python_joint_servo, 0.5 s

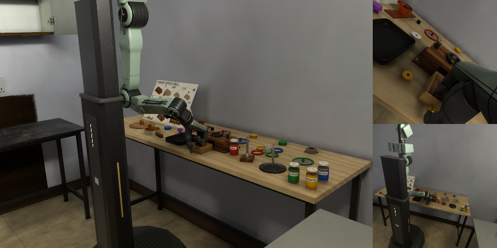R joints 79 -16 111 37 -91 -84, 252 -230 849, 0 0 -100, 99 11 0, 14, tips 19 31 149, 21 77 150, 8 52 90, -13 49 80. Torso joints 775. Base. Camera -721 -1520 1391, 56 79 -25, 81 -59 -3
arm.servo_j([1.378, -0.277, 1.929, 0.645, -1.584, -1.459])
arm.gripper.move(0.014)
arm.move_thumb(0.019, 0.031, 0.149)
arm.move_index(0.021, 0.077, 0.150)
arm.move_middle(0.008, 0.052, 0.090)
arm.move_ring(-0.013, 0.049, 0.080)
torso.move(0.775)
base.move(0.000, 0.000, 0.000)

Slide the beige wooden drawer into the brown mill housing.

arm.gripper.move(0.000)
arm.move_thumb(0.021, 0.047, 0.145)
arm.move_index(0.023, 0.064, 0.146)
arm.move_middle(0.008, 0.052, 0.084)
arm.move_ring(-0.013, 0.049, 0.074)
